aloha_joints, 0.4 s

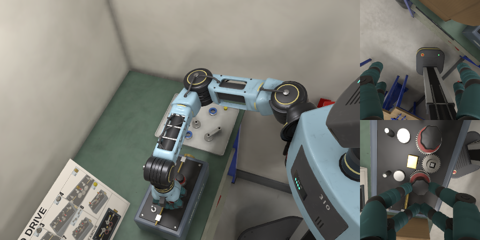R joints 70 48 -77 108 77 -92 -98, 450 -180 1003, -1 0 -100, -91 41 1, 20, tips 19 -18 130, 19 19 131, -19 6 127, -19 -6 127. L joints 113 51 -86 117 -66 103 -20, 378 163 1217, 0 0 -100, 0 -100 0, 112, tips 19 66 131, 19 -66 131, -19 -66 131, -19 66 131. Torso joints 794. Base. Camera 419 207 1978, -7 -57 -82, -96 25 -10
[1.974, 0.884, -1.494, 2.045, -1.159, 1.789, -0.352, 1.00, 0.019, 0.066, 0.131, 0.019, -0.066, 0.131, -0.019, -0.066, 0.131, -0.019, 0.066, 0.131, 1.226, 0.842, -1.341, 1.880, 1.349, -1.614, -1.707, 0.18, 0.019, -0.018, 0.130, 0.019, 0.019, 0.131, -0.019, 0.006, 0.127, -0.019, -0.006, 0.127, 0.794, 0.000, 0.000, 0.000]

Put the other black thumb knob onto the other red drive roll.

[1.974, 0.883, -1.494, 2.043, -1.159, 1.789, -0.353, 1.00, 0.019, 0.066, 0.131, 0.019, -0.066, 0.131, -0.019, -0.066, 0.131, -0.019, 0.066, 0.131, 1.213, 0.843, -1.319, 1.838, 1.348, -1.616, -1.125, 0.05, 0.019, -0.006, 0.126, 0.020, 0.000, 0.123, -0.019, 0.001, 0.125, -0.019, -0.001, 0.125, 0.794, 0.000, 0.000, 0.000]
